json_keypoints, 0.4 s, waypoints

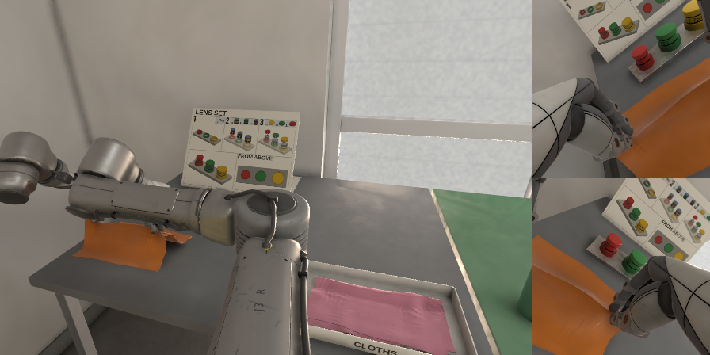R 609 236 944, 0 -1 -100, 100 9 0, 0, tips 17 43 134, 26 56 136, 6 55 134, -11 46 62. L 591 418 942, -1 1 -100, -100 -9 1, 0, tips 17 -43 133, 25 -56 135, 7 -56 134, -11 -46 62. Base. Camera 135 -263 1338, 84 36 -40, 39 -92 -2
{"right": {"points": [609.5, 236.6, 1063.6, 599.3, 235.0, 943.6, 619.2, 236.8, 943.6], "thumb": [17.3, 42.7, 133.9], "index": [25.8, 55.9, 135.5], "middle": [6.2, 55.3, 134.0], "ring": [-10.6, 45.7, 62.0]}, "left": {"points": [592.0, 417.1, 1061.7, 581.3, 417.1, 941.8, 601.2, 418.9, 941.7], "thumb": [17.5, -43.5, 133.1], "index": [24.9, -56.0, 135.2], "middle": [6.6, -55.9, 134.2], "ring": [-10.6, -45.6, 62.1]}, "base": [0.0, 0.0, 0.000]}

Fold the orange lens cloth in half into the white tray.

{"right": {"points": [610.3, 235.2, 1062.7, 600.1, 233.6, 942.8, 620.0, 235.4, 942.7], "thumb": [17.2, 48.7, 132.1], "index": [24.4, 51.1, 133.7], "middle": [6.9, 54.0, 133.4], "ring": [-10.5, 45.0, 62.6]}, "left": {"points": [592.0, 417.1, 1061.2, 581.2, 417.1, 941.2, 601.3, 419.0, 941.1], "thumb": [17.5, -47.7, 132.4], "index": [24.9, -52.9, 134.2], "middle": [6.6, -54.5, 133.7], "ring": [-10.5, -44.8, 62.7]}}
